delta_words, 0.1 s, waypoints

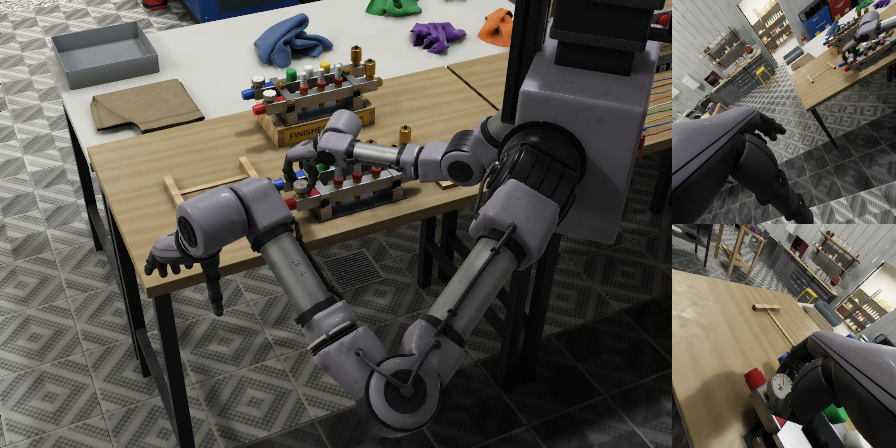R -92 1231 1744, -4 100 3, -79 -5 61, 30, tips 15 25 124, 23 70 125, 5 70 125, -12 43 56, -28 40 51. L -209 877 982, 0 100 0, 56 0 -83, 96, tips 15 12 123, 26 -105 124, 5 -106 125, -16 -106 122, -40 -102 103. Base. Camera 1335, 0 61 79, 100 1 0

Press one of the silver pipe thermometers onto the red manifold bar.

R right 1 up 1 away 1 close 14t502520494i499491498m500491497r500500500l500499501 L right 0t500500500 B500500500
